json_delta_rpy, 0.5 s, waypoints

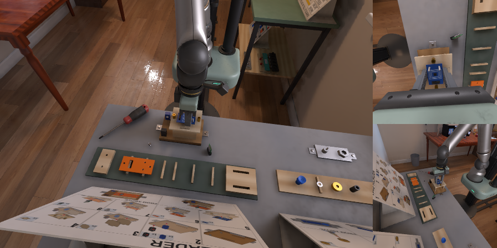R 468 20 846, 1 0 -100, 100 0 1, 39. Camera 874 52 1359, -59 -6 -80, -14 99 3

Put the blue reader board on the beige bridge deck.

{"arm": {"position": {"x": 0.1, "y": -0.1, "z": 0.1}, "rotation": {"roll": 0.1, "pitch": 0.0, "yaw": 0.0}, "grip": 0.49}}
